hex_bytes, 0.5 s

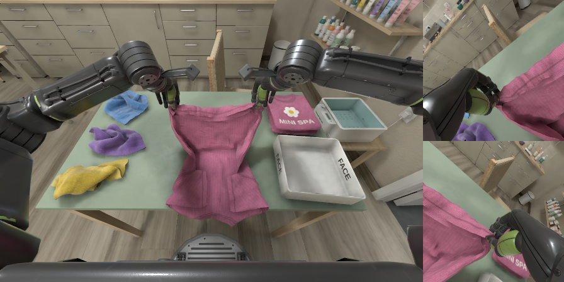R 156 357 423, 1 100 -1, -7 1 100, 0, tips 18 46 121, 23 61 126, 3 58 126, -13 53 121, -28 55 110. L -126 358 421, 0 100 -1, -1 -1 -100, 0, tips 18 -48 121, 23 -60 126, 4 -54 124, -12 -52 122, -28 -54 109. Base. Head 0 52. Camera 521, 0 79 61, 100 0 0

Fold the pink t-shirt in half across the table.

8027E07F07F57FF800FFF8008008008008008008008008008008008008008008008008207F080A800800FFF8008008008008008008008008008008008008008008007FF8007FD800800
